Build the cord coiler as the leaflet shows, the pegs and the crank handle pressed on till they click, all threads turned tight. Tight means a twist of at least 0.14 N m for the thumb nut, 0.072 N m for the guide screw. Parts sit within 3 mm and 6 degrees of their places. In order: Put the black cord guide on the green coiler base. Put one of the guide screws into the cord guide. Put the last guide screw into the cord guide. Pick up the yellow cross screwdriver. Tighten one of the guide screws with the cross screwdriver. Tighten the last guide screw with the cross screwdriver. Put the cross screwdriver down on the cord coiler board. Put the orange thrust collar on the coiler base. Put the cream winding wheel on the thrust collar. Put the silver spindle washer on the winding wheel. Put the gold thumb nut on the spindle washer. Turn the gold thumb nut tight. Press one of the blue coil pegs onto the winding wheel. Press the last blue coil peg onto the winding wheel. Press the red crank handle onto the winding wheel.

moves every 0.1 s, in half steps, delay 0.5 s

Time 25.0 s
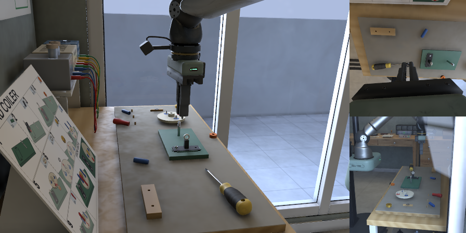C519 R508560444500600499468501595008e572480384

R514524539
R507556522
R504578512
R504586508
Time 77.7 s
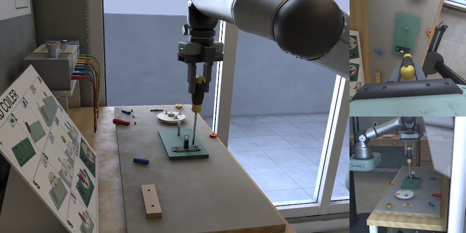C519 R518557470500600500585499553032e552506387

R500498500500402500500
R500500500500408500500e517466511
R502502501500444500500
R500504500500482500500
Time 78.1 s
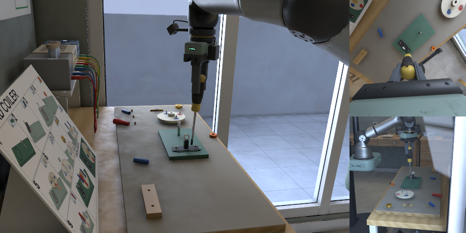C519 R518557470500600500528500596032e556499388

R501506498
R500506500
hold
hold
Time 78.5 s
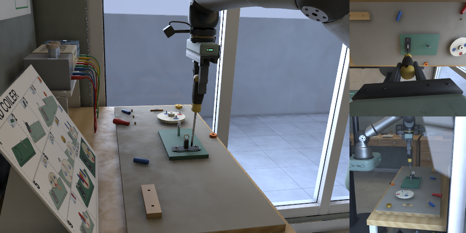C519 R518557470500600500460500592032e559492389

R500502500500536500500
R498502499500570500500e484530490
R497502501500580500500
R497502501502576501500
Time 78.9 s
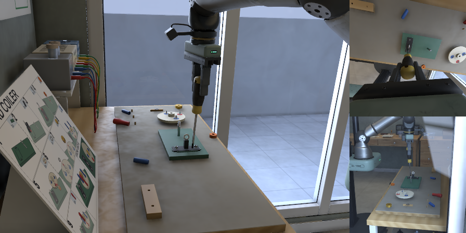C519 R518558470500600500457500590032e559492390

R499502502502546501500
hold
R500502500500502500500
hold
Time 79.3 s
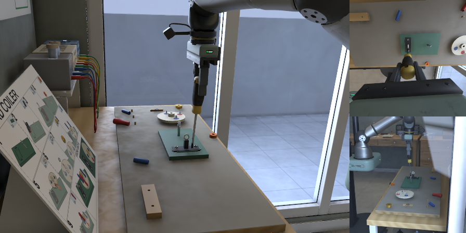C519 R518558470501600500490500599032e556497389

R500502500500508500500e495512496
R500502500500544500500
R499502502500580500500
R499502502500596500500e483538494
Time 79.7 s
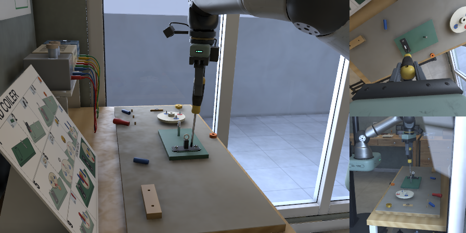C519 R518558470500600500518500598032e556498388

R499502502503594499500
R499502502501558498500
R501502503500520500500
hold
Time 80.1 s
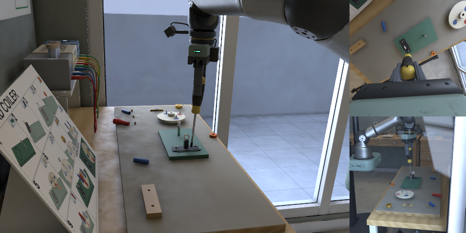C519 R518558470500600499540501592032e554502387

hold
R500496500501494498500
R500490500501482498500
R500492500500450500500
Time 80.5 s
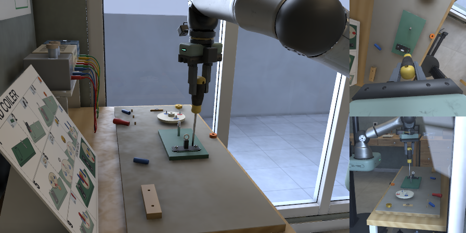C519 R518558470500600499582500558032e552507387

R500496500500418500500e513474500
R501498498500404500500
R501500498499402502500e518466504
R502498501499402502500
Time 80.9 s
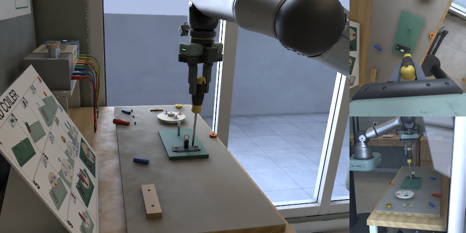C519 R518558470500600500580500560032e552506387

R500498500500404500500
R501498498500404500500e518466509
R503500499500410500500
R500504500500444500500
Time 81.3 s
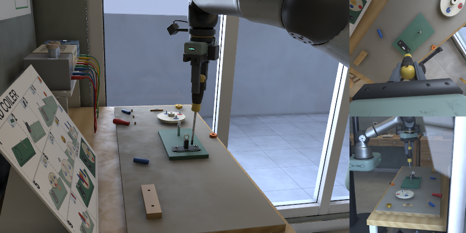C519 R518557470500600500529500596032e555499388

R500506500500482500500
R500506500
R500506500
hold
